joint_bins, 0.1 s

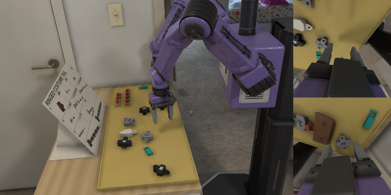R joints 150 33 6 123 -42 -46 7, 415 -285 844, 0 1 -100, 65 -76 -1, 68. L joints 143 13 32 123 -36 -46 4, 390 106 862, 0 0 -100, -93 -36 0, 59. Torso joints 686. Base. Camera 328 1081 1500, 11 -87 -48, -99 -8 -8

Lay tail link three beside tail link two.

128 128 128 128 128 128 128 186 128 128 128 128 128 128 128 160 128 128 128 128
